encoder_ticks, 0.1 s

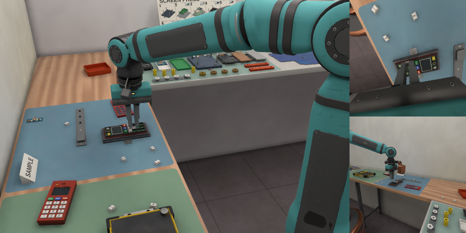R joints 28 -3 112 0 71 38, 543 -261 874, -1 0 -100, 92 39 0, 8. Camera 268 543 1372, 16 -86 -49, -98 -18 0
2371,2013,3323,2049,2858,2485,8

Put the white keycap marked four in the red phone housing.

2382,2025,3323,2045,2843,2446,7
